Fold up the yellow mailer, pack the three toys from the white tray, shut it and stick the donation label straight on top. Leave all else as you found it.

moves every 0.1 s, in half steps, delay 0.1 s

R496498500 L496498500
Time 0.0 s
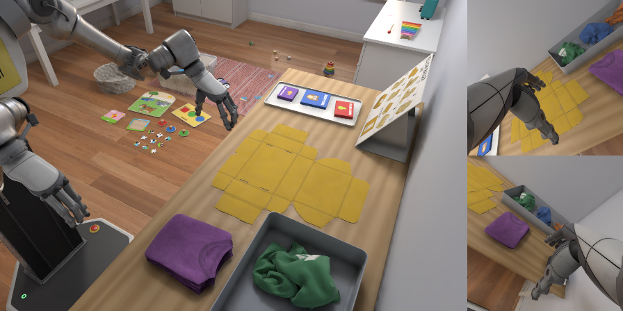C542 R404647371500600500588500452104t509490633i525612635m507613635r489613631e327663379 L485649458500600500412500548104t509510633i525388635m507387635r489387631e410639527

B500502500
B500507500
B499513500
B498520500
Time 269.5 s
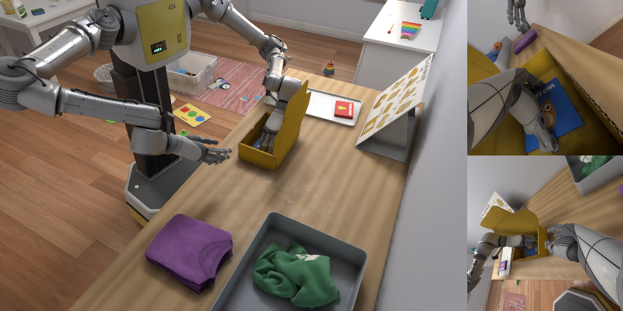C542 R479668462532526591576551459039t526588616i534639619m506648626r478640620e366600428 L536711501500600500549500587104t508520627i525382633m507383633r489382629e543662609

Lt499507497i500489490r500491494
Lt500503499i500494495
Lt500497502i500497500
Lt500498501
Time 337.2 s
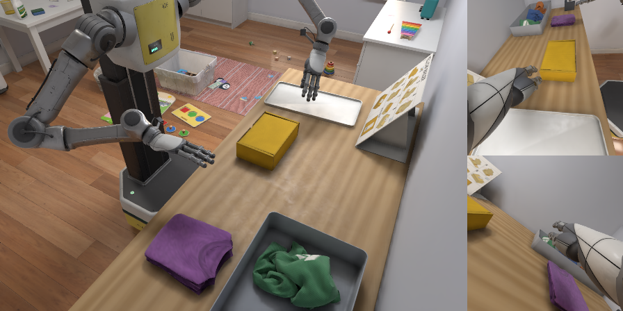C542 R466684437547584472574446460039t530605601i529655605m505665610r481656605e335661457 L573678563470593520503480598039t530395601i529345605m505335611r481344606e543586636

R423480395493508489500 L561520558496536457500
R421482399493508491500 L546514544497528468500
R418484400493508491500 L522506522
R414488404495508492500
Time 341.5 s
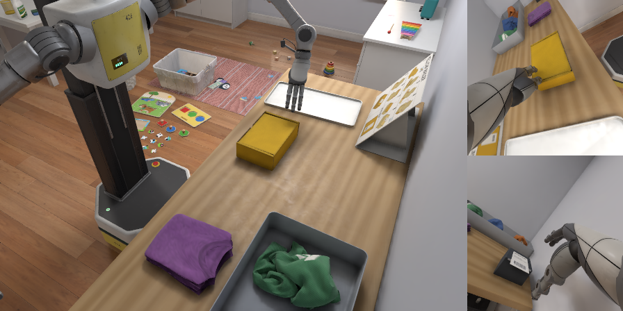C542 R371673329557571458559429460104t509490633i525612635m507612635r489543571e291646437 L561682547504598521521479596039t530395601i529345605m505335611r481344606e515588615

hold
hold
hold
hold
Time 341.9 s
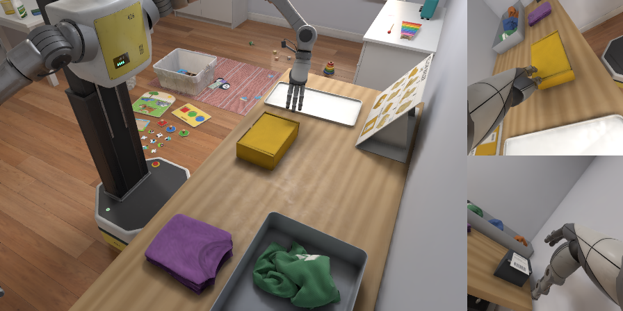C542 R372673330557571458559429460104t509490633i525612635m507612635r489543571e291647437 L562682548504598520521479596039t530395601i529345605m505335611r481344606e516588615

hold
hold
R510514499496500496500t500501500i500498501m500499500
R519534494495500490500t501505501i500493501m500496500
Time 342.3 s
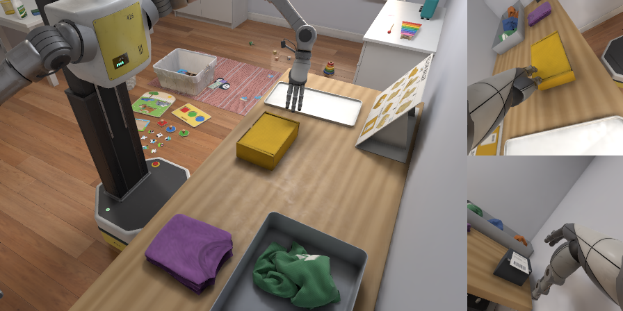C542 R372673330557570457559429461104t509490633i525612635m507612635r489543571e291647437 L562682548504598520521479596039t530395601i529345605m505335611r481344606e516588615

R523546488493500487500t501508501i500489501m500492500
R523546490493500487500t502510500i500488500m500490500
R523544490493500487500t502510500i500490499m500489500
R523542492495500490500t502510500i500491500m500489500
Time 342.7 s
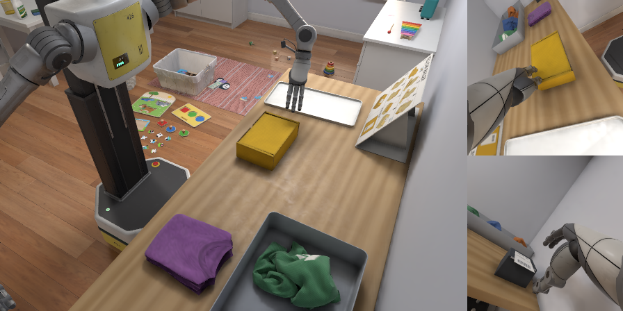C542 R377682327563563454552422464086t510500634i525600636m507603635r489543571e300659437 L562682548504598520521479596039t530395601i529345605m505335611r481344606e516588615

R523538492495500492500t502510500i500490500m500489500
R523532490497500494500t502510500i500490500m500489500
R523526490t502511500i500489500m500489500
R521520490t502510500i500489500m500489500
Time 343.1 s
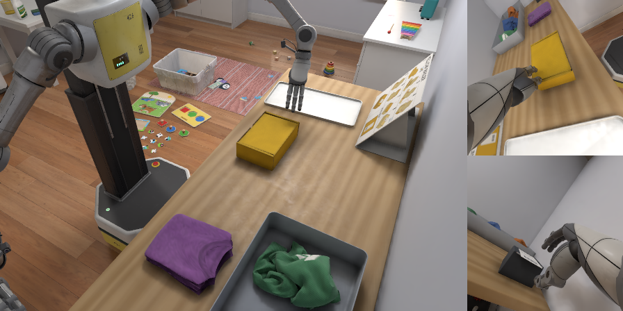C542 R383691325567558453547418467057t512513634i525586635m507588635r489543571e311669435 L562682548504598520521479596039t530395601i529345605m505335611r481344606e516588615

R519520492498502500500t502510500i500489500m500489500
R519516492t501509500i500495500m500495500
R512510495500500500500t500502500i500496500m500495500
Rt500502500m500496500
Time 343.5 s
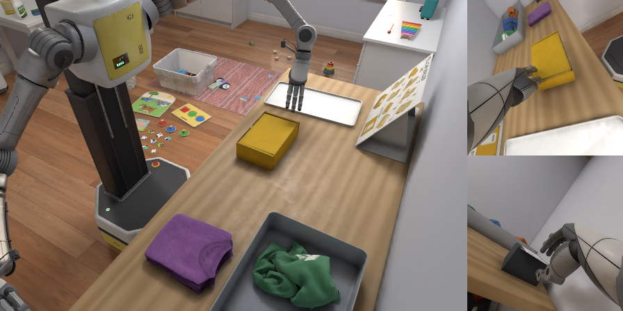C542 R387695323567557452547418467037t514524634i525576636m507578635r489543571e316671433 L562682548504598520521479596039t530395601i529345605m505335611r481344606e516588615

Rt500499500i500499500m500499500
Rt501511498i500494499m500496499r500500499
Rt500501500i501500500m500499500r500500499
Rt500501500i500499500m500499500r501500500
